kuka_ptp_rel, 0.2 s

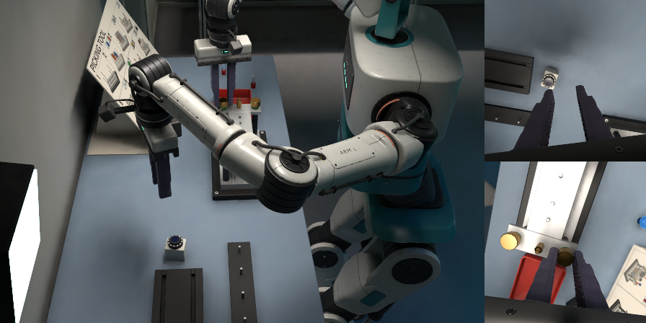R joints 119 24 -108 99 116 -81 141, 432 -78 147, 0 0 -100, 95 30 0, 24. L joints 105 44 -88 81 99 -103 -115, 519 280 180, 0 0 -100, 46 -89 0, 34. Torso joints 330. Base. Camera 301 1118 981, 5 -76 -65, -100 -8 2

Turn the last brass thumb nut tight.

R: PTP_REL {A1 2.08, A2 -0.62, A3 -2.45, A4 -0.07, A5 1.90, A6 1.66, A7 12.67}
R: GRIP(38.6)
L: PTP_REL {A1 0.12, A2 -0.09, A3 0.04, A4 -0.12, A5 0.05, A6 -0.14, A7 -0.01}
SET_torso({t1 -1.2})
